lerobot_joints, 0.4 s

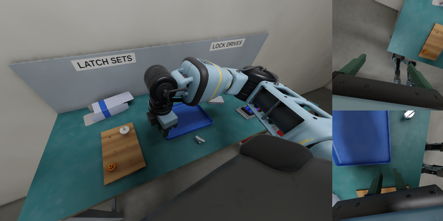R joints 114 38 -78 121 -91 100 -11, 425 -138 73, 0 -1 -100, -100 -5 0, 29. L joints 19 128 33 112 130 -90 37, 403 338 273, 0 0 -100, 0 -100 0, 110. Torso joints 347. Base. Head -28 46. Camera 206 -37 429, 62 -32 -72, -46 -89 0
{"right_j1.pos": 114.0, "right_j2.pos": 37.5, "right_j3.pos": -77.6, "right_j4.pos": 120.7, "right_j5.pos": -91.3, "right_j6.pos": 100.4, "right_j7.pos": -10.6, "right_grip.pos": 26, "left_j1.pos": 19.0, "left_j2.pos": 127.5, "left_j3.pos": 32.8, "left_j4.pos": 112.4, "left_j5.pos": 129.9, "left_j6.pos": -89.8, "left_j7.pos": 37.4, "left_grip.pos": 100, "t1.pos": 347.0, "forward.pos": 0.0, "left.pos": 0.0, "turn_left.pos": 0.0, "pan.pos": -27.6, "tilt.pos": 45.7}

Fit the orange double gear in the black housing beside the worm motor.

{"right_j1.pos": 115.6, "right_j2.pos": 16.8, "right_j3.pos": -80.3, "right_j4.pos": 110.6, "right_j5.pos": -92.8, "right_j6.pos": 99.8, "right_j7.pos": -1.9, "right_grip.pos": 26, "left_j1.pos": 19.1, "left_j2.pos": 127.5, "left_j3.pos": 32.8, "left_j4.pos": 112.4, "left_j5.pos": 130.0, "left_j6.pos": -89.9, "left_j7.pos": 37.4, "left_grip.pos": 100, "t1.pos": 346.4, "forward.pos": -0.1, "left.pos": -0.1, "turn_left.pos": 0.0, "pan.pos": -27.6, "tilt.pos": 45.7}
